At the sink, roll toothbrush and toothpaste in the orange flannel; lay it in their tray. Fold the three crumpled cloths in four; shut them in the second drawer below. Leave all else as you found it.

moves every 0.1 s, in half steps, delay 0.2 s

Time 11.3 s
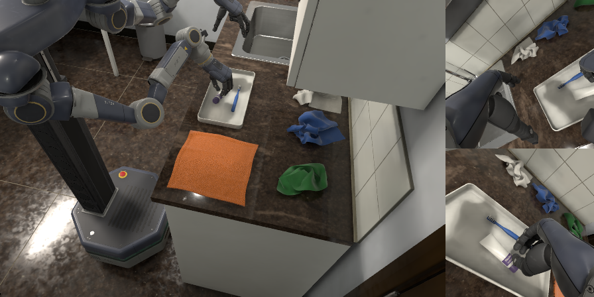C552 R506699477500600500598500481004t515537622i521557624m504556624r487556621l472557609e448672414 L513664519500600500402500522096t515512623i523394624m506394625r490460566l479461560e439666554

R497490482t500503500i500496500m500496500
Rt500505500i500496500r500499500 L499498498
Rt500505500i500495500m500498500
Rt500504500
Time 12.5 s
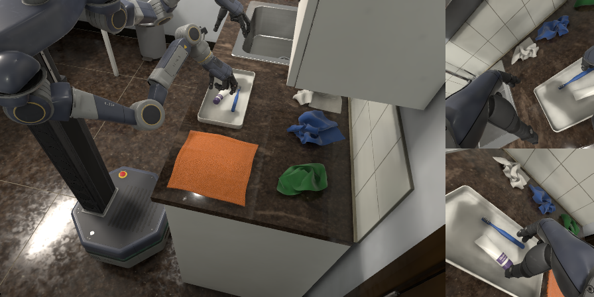C552 R506695475500600500598500482067t516508627i523592628m505589629r490533586l480537588e449672412 L514664519500600500402500522096t515512623i523394624m506394625r490460566l479461560e440666554

Rl500501496
hold
hold
hold
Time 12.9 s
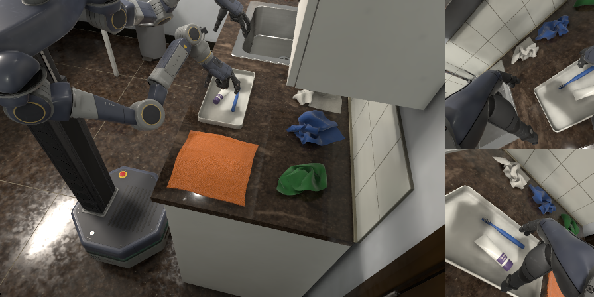C552 R506696475500600500598500482096t516488623i524605624m506606625r490540567l479539561e449672412 L514664519500600500402500522096t515512623i523394624m506394625r490460566l479461560e440666554

R497500500500502500500t499503501i500497501m500497500l500501500
R497500500500504500500t499506501i500494501m500495500
R497500500500506500500m500494500
R497500500500508500500t500506501i500496501m500499500r500501499l500500499
R496502501500508500500t501510502i500495501m500497501r500500498l500500498
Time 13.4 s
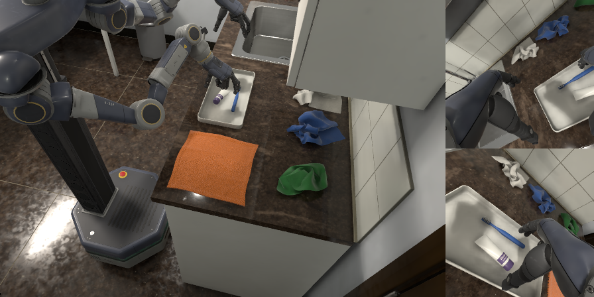C552 R506696475499600500598501480095t515492624i524601625m506603625r491540566l479539560e449672412 L514664519500600500402500522096t515512623i523394624m506394625r490460566l479461560e440666554

R496502501502508499500t500505500i500494500m500494500r499500500l500499500
R497502502500508497500i500496500m500495500l500500501
R497504502499510498500t500500499i500497500m500496500r500500501
R497504502500510500500t500503500i500496500m500495500
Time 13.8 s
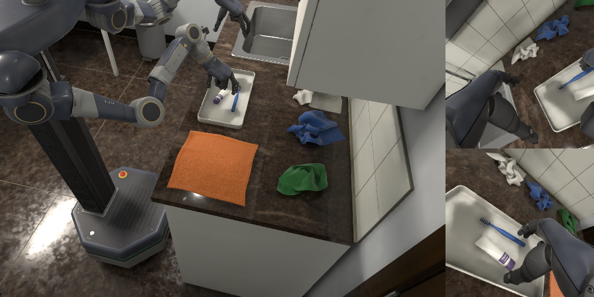C552 R506697475500600500597500474080t515500625i524594626m506597625r490540565l478539559e448671414 L514664519500600500402500522096t515512623i523394624m506394625r490460566l479461560e440666554

R497506500500510500500t500505500m500495500
R497506500500508500500i500497500m500495500
R496506501500508500500t500504500i500496500m500495500
R496506501500508500500t500504500i500496500m500495500
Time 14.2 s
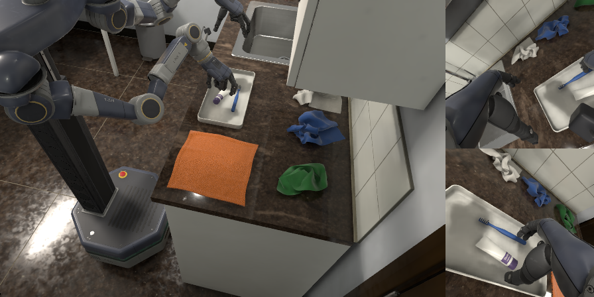C552 R506698476500600500595500468074t515502625i524591626m506592625r490540566l478539560e448671416 L514664519500600500402500522096t515512623i523394624m506394625r490460566l479461560e440666554

R496506501500508500500t500504500i500496500m500495500
R497506500500506500500t500504500i500496500m500495500
R497506500502504499500t500507500i500496500m500495500
R497506500500504500500t500504500i500496500m500495500
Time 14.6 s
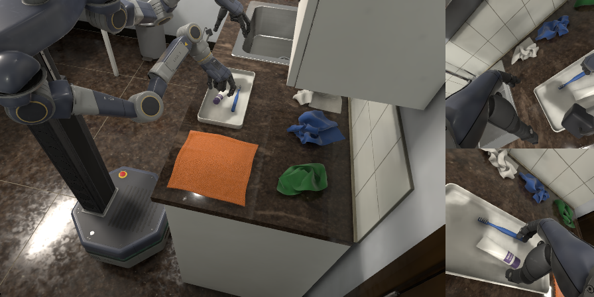C552 R505700477500600500592500462063t515508625i524586626m506586625r490540566l478539560e447670418 L514664519500600500402500522096t515512623i523394624m506394625r490460566l479461560e440666554

R497508500t500504500i500495500m500495500
R497508500t500504500i500495500m500495500
R496510498i500495500
R496512498t500501500i500499500m500499500
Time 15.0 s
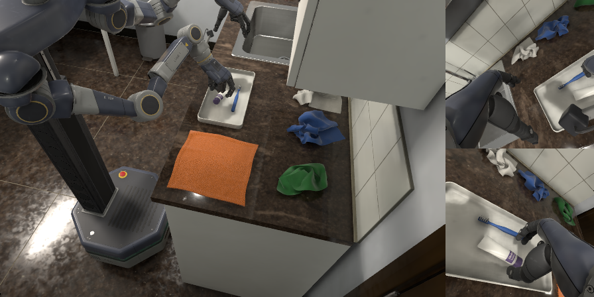C552 R505702477500600500591500460052t515513625i523580626m506579625r490540566l478539560e447670419 L514664519500600500402500522096t515512623i523394624m506394625r490460566l479461560e440666554

R499512498t500505499i500497499m500497499r500500499l501500498
R499514498t500501500i500499500m500499500r500501500l501500500
R496516498t500505500i500496500m500497500r500500499l500500499
R496516498t500500501i500500501m500501500r500500501l500500501
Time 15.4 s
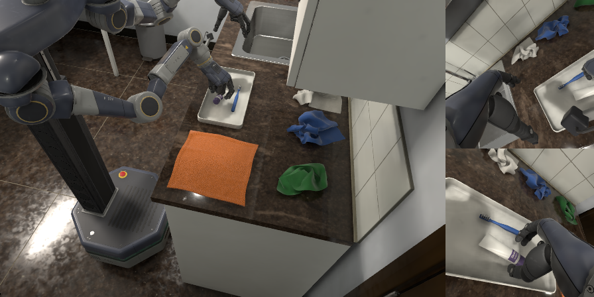C552 R505704477500600500591500460045t515516624i523577625m506577625r490540566l479539560e446671419 L514664519500600500402500522096t515512623i523394624m506394625r490460566l479461560e440666554

R496514498t500501500i500499500m500499500
R499512498t500499500i500501500m500501500
R499510498
R497508500
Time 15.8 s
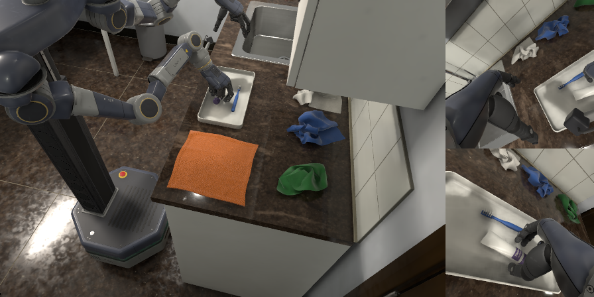C552 R505708477499600500591500460041t515519625i523575626m506575625r490540566l479539560e445673419 L514664519500600500402500522096t515512623i523394624m506394625r490460566l479461560e440666554

R496506498
hold
hold
hold
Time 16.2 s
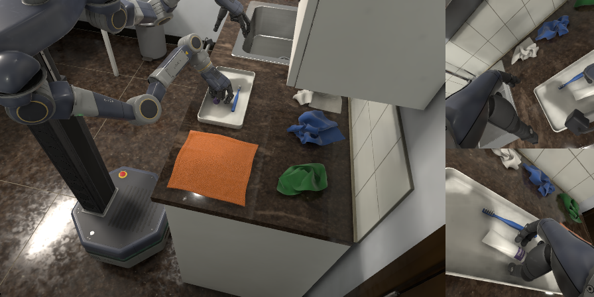C552 R505710477500600500591500460042t515518625i523575626m506576625r490540566l479539560e445674419 L514664519500600500402500522096t515512623i523394624m506394625r490460566l479461560e440666554

Rt500505500i500494500m500495500
R497500500
Rt500505500i500494500m500495500
Rt500505500i500494500m500495500
Rt500504500i500494500m500495500
Rt500505500i500494500m500495500
